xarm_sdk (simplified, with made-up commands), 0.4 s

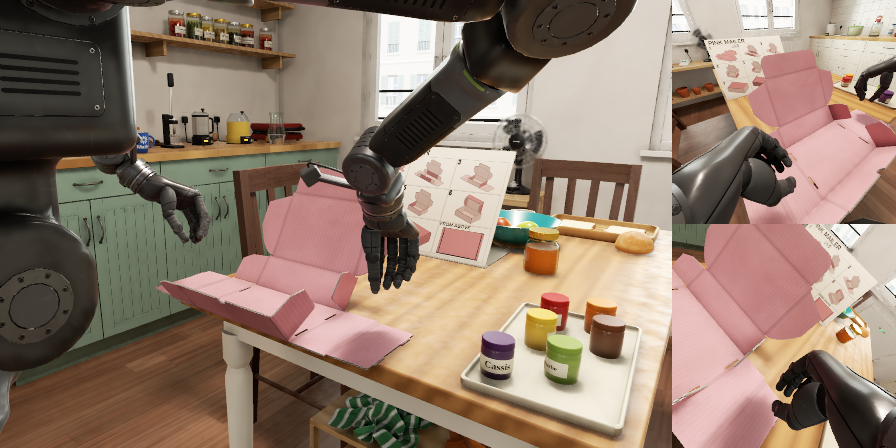R 442 -170 92, -6 -1 -100, 96 27 -6, 12, tips 15 33 124, 21 60 125, 4 60 125, -13 61 121, -27 63 109. L 379 216 120, -14 -54 -83, -96 27 -2, 12, tips 15 -33 124, 21 -60 125, 4 -60 125, -12 -61 122, -28 -63 109. Base. Camera -186 -553 353, 78 58 -22, 60 -80 1
right.set_servo_cartesian([442.5, -169.8, 91.9, -176.4, -0.4, 105.7])
right.set_gripper_position(106)
right.move_thumb(15.2, 33.3, 124.4)
right.move_index(20.9, 60.5, 125.3)
right.move_middle(4.0, 60.2, 125.2)
right.move_ring(-12.7, 61.1, 121.3)
right.move_little(-27.5, 62.8, 109.3)
left.set_servo_cartesian([379.5, 215.9, 119.6, -178.9, -34.0, -106.5])
left.set_gripper_position(110)
left.move_thumb(14.9, -32.9, 124.5)
left.move_index(21.0, -60.2, 125.2)
left.move_middle(4.1, -60.4, 125.2)
left.move_ring(-12.5, -60.8, 121.8)
left.move_little(-27.6, -62.8, 109.1)
base.move(0.0, 0.0, 0.0)

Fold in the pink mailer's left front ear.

right.set_servo_cartesian([421.9, -116.6, 118.5, -179.9, 0.2, 122.9])
right.set_gripper_position(107)
right.move_thumb(14.7, 33.2, 124.5)
right.move_index(21.0, 60.6, 125.7)
right.move_middle(4.0, 60.3, 125.5)
right.move_ring(-12.7, 61.2, 121.1)
left.set_servo_cartesian([377.7, 221.3, 120.0, -179.7, -35.2, -103.4])
left.set_gripper_position(108)
left.move_thumb(14.9, -33.0, 124.5)
left.move_index(21.0, -60.3, 125.8)
left.move_middle(4.2, -59.9, 125.4)
left.move_ring(-12.5, -60.7, 121.8)
left.move_little(-27.6, -62.7, 109.0)
base.move(-0.1, 0.1, 0.0)
